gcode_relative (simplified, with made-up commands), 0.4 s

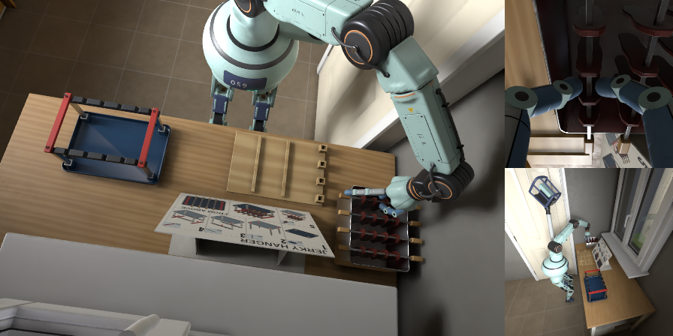R 440 452 142, -1 -10 -100, 87 -49 4, 80, tips 0 -16 147, 14 8 147, -98 56 127. Base. Camera 689 14 993, -32 6 -95, -14 99 10

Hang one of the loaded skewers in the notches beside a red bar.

G91 G1 X0.0 Y0.1 Z-8.5 A0.0 B0.0 C0.0 S82.1
M100 (middle) -1.6 1.7 -2.1
